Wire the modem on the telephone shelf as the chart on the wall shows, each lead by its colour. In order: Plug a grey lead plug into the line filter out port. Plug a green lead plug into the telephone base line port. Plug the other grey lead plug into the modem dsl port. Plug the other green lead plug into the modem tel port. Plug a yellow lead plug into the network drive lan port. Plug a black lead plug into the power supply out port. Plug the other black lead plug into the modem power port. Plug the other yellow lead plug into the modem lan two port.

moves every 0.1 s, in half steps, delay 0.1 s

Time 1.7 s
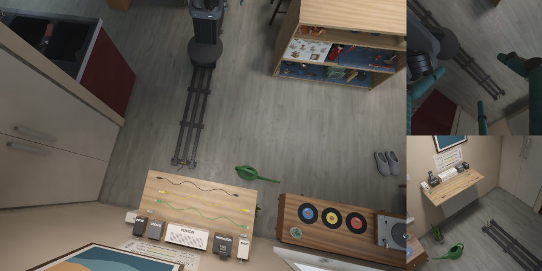C574 R536797581500600500598500481128e506758618

hold
B501500500
B504500502
B507500503
B511500505
B515500506
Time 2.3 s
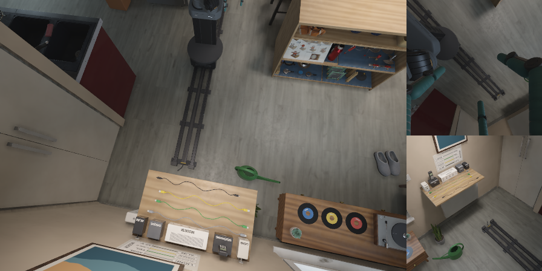C574 R537796580500600500598500482128e506758616

B519500508
B523500509
B527499511
B530499513
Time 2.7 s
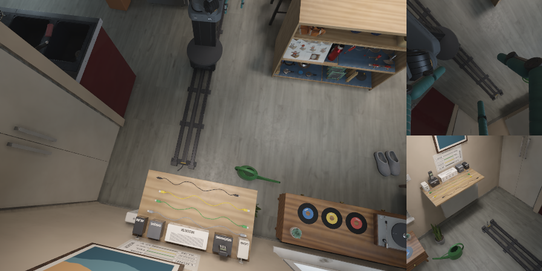C574 R537796574500600500599500484128e506758609

B533499514
B537498515
B540498516
B543497518
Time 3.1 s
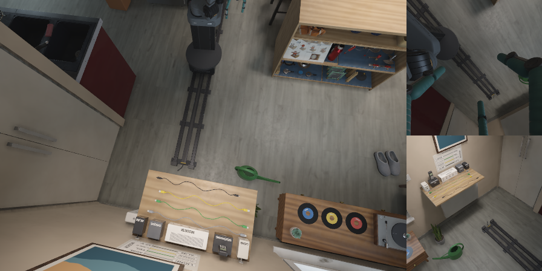C574 R538796563500600500599500488128e505758597

B547496519
B550495521
B553494522
B555493523
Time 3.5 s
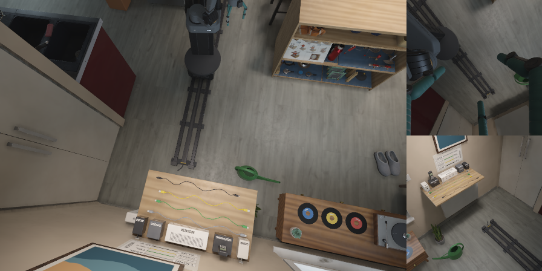C574 R539796547500600500600500494128e504758579

B558492523
B560490525
B563489526
B565488527
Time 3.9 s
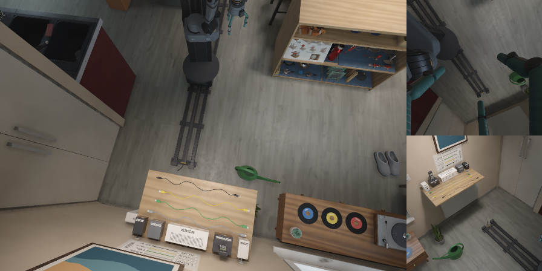C574 R539797527500600500600500501128e502758557

B566485527
B567483528
B569482528
B570480529
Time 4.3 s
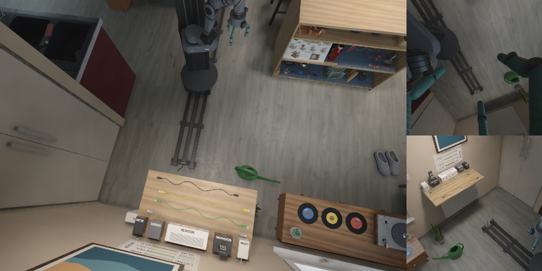C574 R539797505500600500600500509128e500758532

B571478530
B571476531
B571474531
B571473530
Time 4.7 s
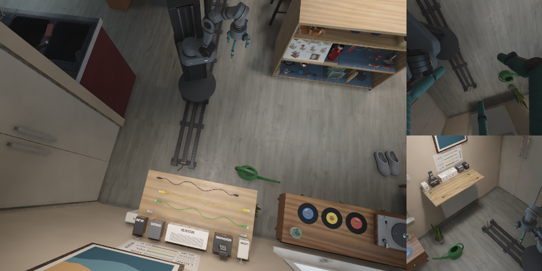C574 R539797482500600500598500518128e498758505

B571471530
B570469531
B569468532
B568467531
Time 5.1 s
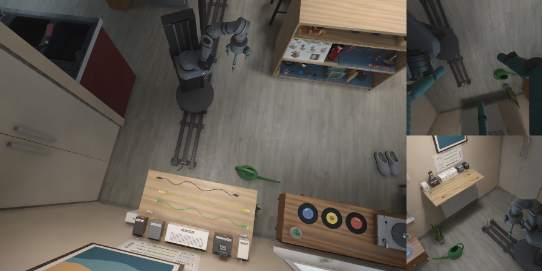C574 R538797457500600500596500527128e495758477

B566465531
B564464530
B563463530
B561463530
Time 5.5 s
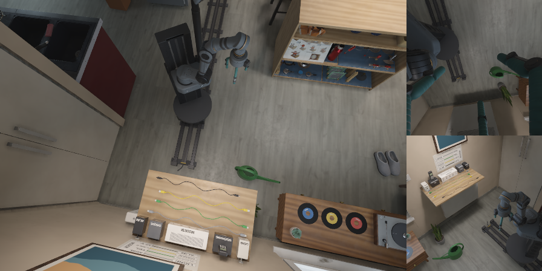C574 R536797435500600500593500536128e492758450

B558462529
B555462529
B554462528
B551462527
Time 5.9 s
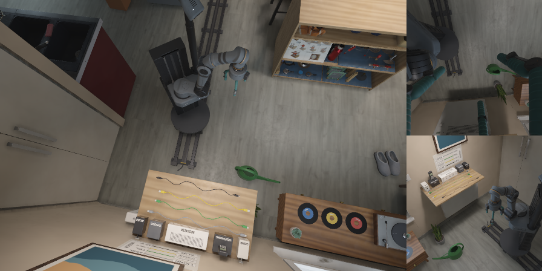C574 R534797414500600500590500544128e488758425

B548462526
B546463526
B543464525
B540465524
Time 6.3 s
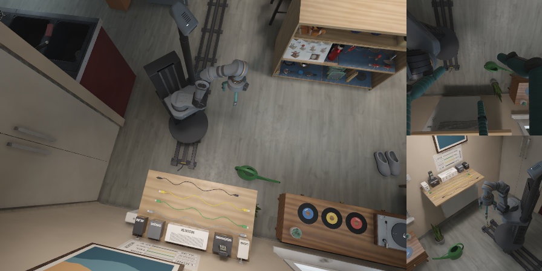C574 R531796396500600500586500551128e485758403

B537466523
B534467522
B532468520
B530470519
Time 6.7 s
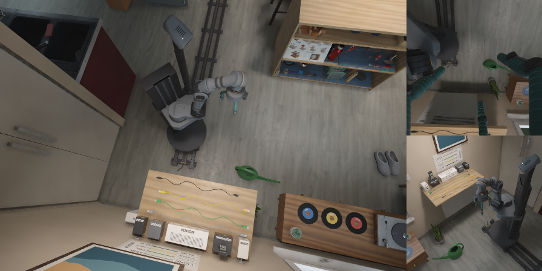C574 R529797381500600500582500557128e482758386

B527472518
B524474517
B522476515
B520478514
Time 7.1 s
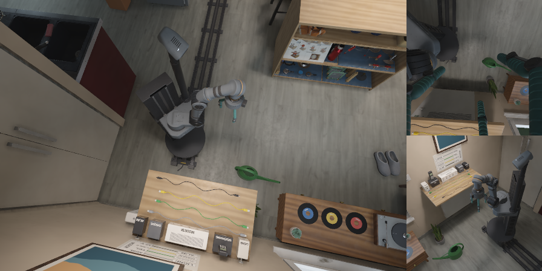C574 R527797370500600500579500561128e479758372

B517480513
B514483511
B512485509
B510488508
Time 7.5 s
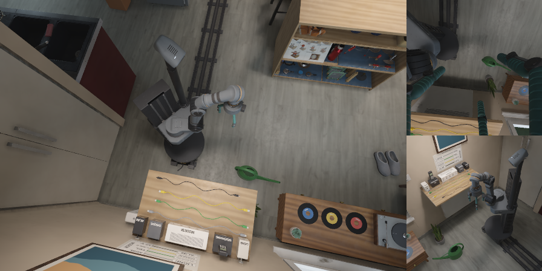C574 R525796363500600500577500564128e477758363

B509490506
B506492505
B504494503
hold
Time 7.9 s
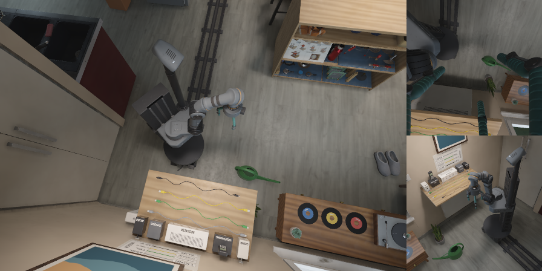C574 R524797359500600500575500566128e476758358

hold
hold
hold
hold
